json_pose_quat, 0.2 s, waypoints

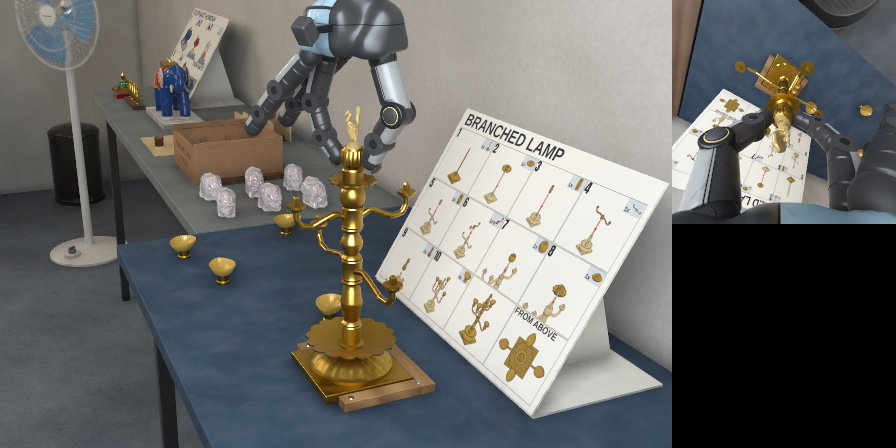R 662 -14 291, 0 0 -100, -49 87 0, 25, tips 0 -26 176, 30 125 157, 0 22 179, -30 124 157. Base. Camera 293 -820 522, 37 86 -34, 92 -39 1
{"arm": {"position": [0.662, -0.014, 0.291], "rotation": [0.000, 0.251, -0.968, 0.001], "gripper": 0.025, "thumb": [0.000, -0.026, 0.176], "index": [0.030, 0.125, 0.157], "middle": [0.000, 0.022, 0.179], "ring": [-0.030, 0.124, 0.157]}, "base": [0.000, 0.000, 0.000]}

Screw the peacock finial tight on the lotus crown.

{"arm": {"position": [0.661, -0.014, 0.291], "rotation": [0.001, 0.035, -0.999, 0.001], "gripper": 0.009, "thumb": [0.000, -0.019, 0.174], "index": [0.030, 0.119, 0.162], "middle": [0.000, 0.013, 0.174], "ring": [-0.030, 0.119, 0.161]}}
